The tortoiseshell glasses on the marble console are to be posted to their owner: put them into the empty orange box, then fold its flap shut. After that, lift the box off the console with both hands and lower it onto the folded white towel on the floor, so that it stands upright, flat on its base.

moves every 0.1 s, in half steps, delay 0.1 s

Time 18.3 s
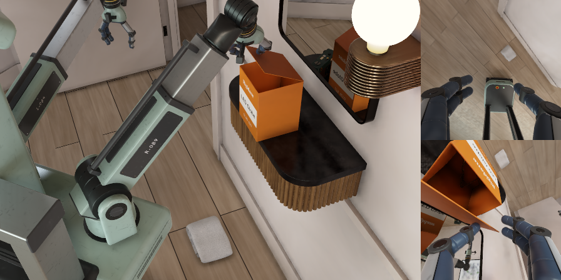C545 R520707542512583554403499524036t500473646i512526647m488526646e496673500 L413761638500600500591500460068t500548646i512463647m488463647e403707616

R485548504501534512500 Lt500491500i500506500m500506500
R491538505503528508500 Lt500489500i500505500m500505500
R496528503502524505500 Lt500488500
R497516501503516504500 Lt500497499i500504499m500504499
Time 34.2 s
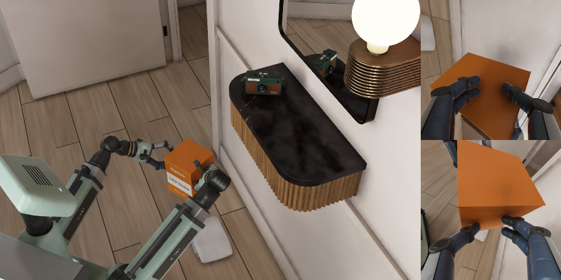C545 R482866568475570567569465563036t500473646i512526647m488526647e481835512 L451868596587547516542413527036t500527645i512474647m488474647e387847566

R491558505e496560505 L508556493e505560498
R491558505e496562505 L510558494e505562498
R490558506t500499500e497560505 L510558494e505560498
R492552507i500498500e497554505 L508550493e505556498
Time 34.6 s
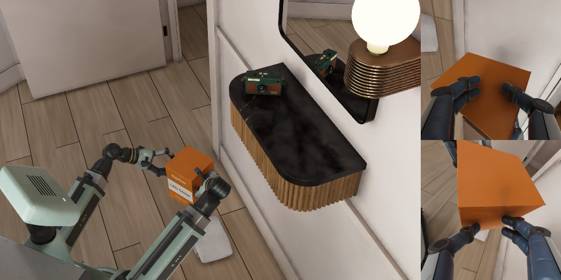C545 R482876568475570567570465563036t500474645i512526647m488526647e481844512 L451877596587547516542413527036t500527645i512474647m488474647e387856566

R492540507e498544508 L508540493e505544498
R490526506 L508524493
hold
hold
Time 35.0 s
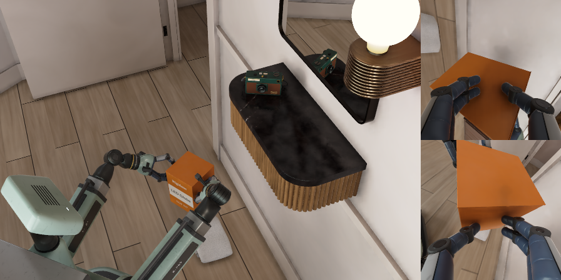C545 R482883569475570567570465563036t500473645i512526647m488526647e482852512 L451885596587547516542413527036t500527645i512474647m488474647e387864566

Rt500499501 Lt500504502
hold
Lm500501500
hold
R494504508 L509504495t500505501
R499522517t500498500 L514522504
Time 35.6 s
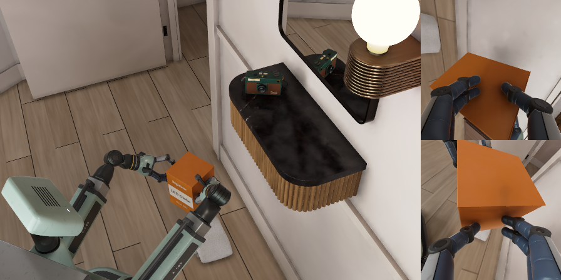C545 R482884568475570567570465563036t500473646i512526647m488526647e482852512 L451885596587547516542413527036t500526646i512474647m488473647e387864566

R502546528 L520546514
R508574539 L526574525m500501500
R510594544 L529594533
R508610548500500500500 L530608540500506500500
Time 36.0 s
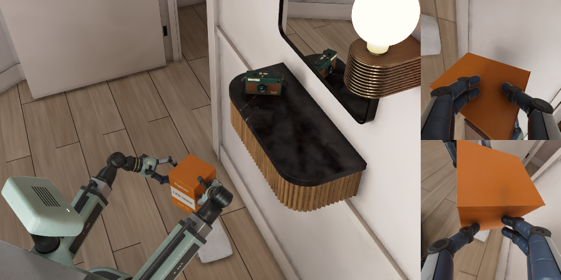C545 R484891572475570567570465563036t500473645i512526646m488526647e483857514 L453893600587547516542413527036t500527646i512474647m488474647e388869568

R506618547500504500500 L531618543500508500500t500505501
R505624546500506500500 L531622543500510500500
R504626544501508498500 L531626543500512500500
R500628542501508498500t500499501i500500501 L529626542500514500500
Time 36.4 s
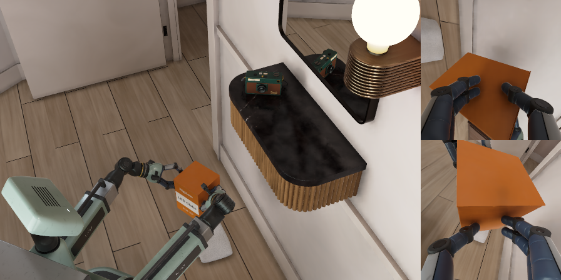C545 R487910579477569568572465560036t500473645i512526646m488526647e484871519 L457912608588547513543413525036t500527645i512474647m488474647e391883577

R498628541500510500500 L529628542500514500500
R496628538500512500500 L528628540500516500500m500501500
R494628537498514499500 L529628538500516500500
R493628534498514499500t500499500 L527628537498518499500m500501500
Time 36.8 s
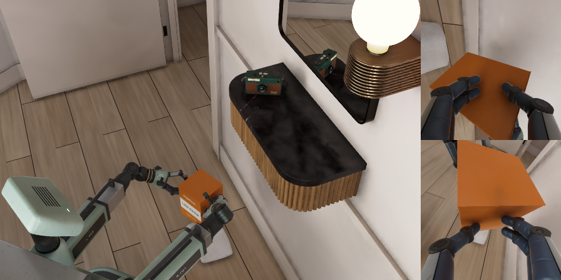C545 R488931585482569570576465555036t500473646i512526647m488526647e483887523 L460932616588546506544413522036t500527645i512474647m488474646e395899588

R493630534500514500500 L528630535498518499500
R492630532500514500500 L527630532500518500500
R490632531500514500500i500499500 L526630530500518500500
R491628529498512499500 L523628526500516500500
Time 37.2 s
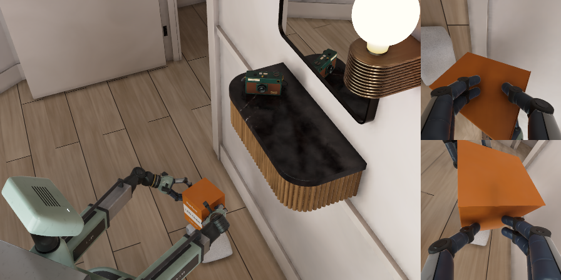C545 R488951589488569571580465548036t500473646i512526647m488526647e481903526 L463953623589546498546413518036t500527645i512474647m488474646e398917600

R491624524498510499500 L521624521500514500500
R492614521498508499500 L518614513500512500500t500504501
R492602516500506500500 L514602507
R492586512 L511586501499506502500
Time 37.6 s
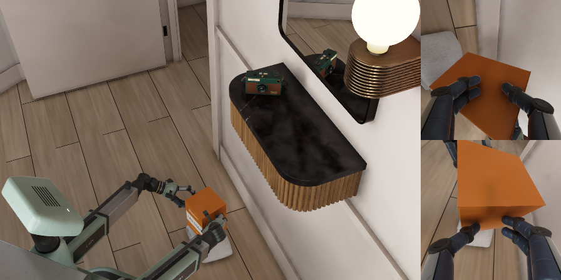C545 R488971592493570572583465542036t500473645i512526646m488526647e478919529 L465973627588546492547413515036t500527646i512474647m488474646e401934610

R493570510 L509568495
R494546508 L508544493
Lt500503501
Ri500499501
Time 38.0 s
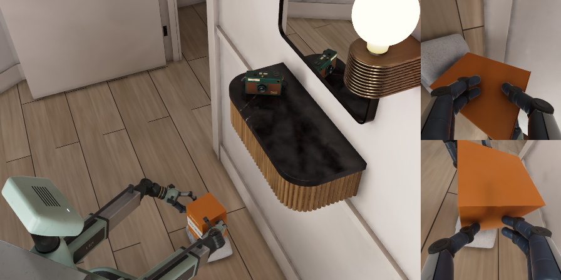C545 R488981593494569572584465541036t500473645i512526646m488526647e478929530 L465983628588547491548413514036t500527646i512474647m488474646e402944612

Lm500500501
hold
hold
R493502506 L509502491t500503500
R493506506 L509506491
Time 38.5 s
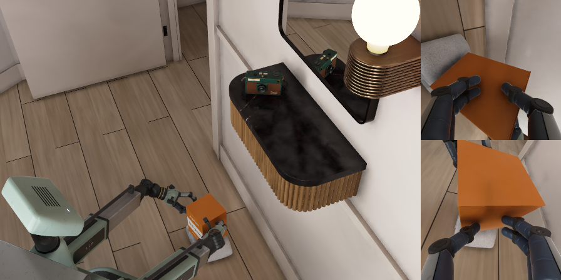C545 R488982593494569572584464541036t500473646i512526647m488526647e478930530 L465984628588547492548413515036t500527646i512474647m488474647e402945612

R493510506 L509508491
R495512506 L507510490
R495512506 L507510490m500501500
R495512506 L507510490t500504501
